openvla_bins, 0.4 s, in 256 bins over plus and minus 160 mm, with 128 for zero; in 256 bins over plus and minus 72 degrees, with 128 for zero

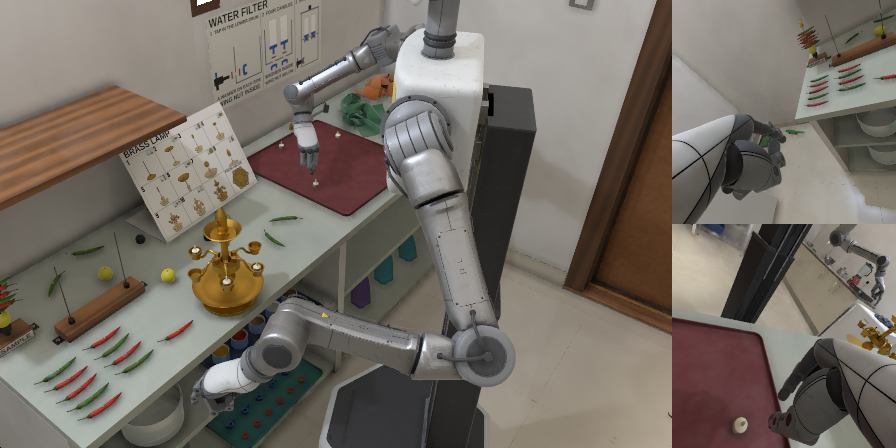R -83 -188 2087, -3 81 59, 21 58 -79, 8, tips 16 33 135, 16 68 136, 7 47 80, -11 43 71. L -201 346 1175, -3 80 60, 100 4 0, 0, tips 27 -85 102, 31 -119 131, 6 -43 70, -11 -41 64. Base. Camera 1189, 2 -80 -60

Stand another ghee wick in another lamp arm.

136 140 154 128 125 126 21 128 128 128 128 128 128 128 128 128 128 128 128 128 128 128 128 128 128 0 128 128 128 128 128 128 128 128 128 128 128 128 128 128 128
